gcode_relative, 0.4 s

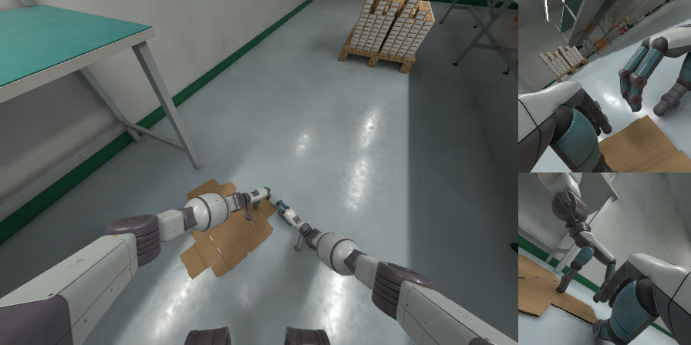R 722 -114 38, 62 49 -61, 48 39 79, 32, tips 21 32 154, 30 84 155, 6 84 155. L 787 -33 43, 21 -24 -95, -61 73 -32, 75, tips 21 15 151, 30 -75 155, 6 -84 156. Base. Head 0 55. Camera 318 0 997, 57 0 -82, 0 -100 0

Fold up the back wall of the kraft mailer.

T1 G91 G1 X22.4 Y18.4 Z0.6 A0.0 B0.0 C0.0 S32.5
T2 G91 G1 X0.0 Y0.0 Z0.0 A0.0 B0.0 C0.0 S71.0
T2 M100 (thumb) 1.1 0.0 0.0
M100 (base) -0.2 -0.1 -0.1
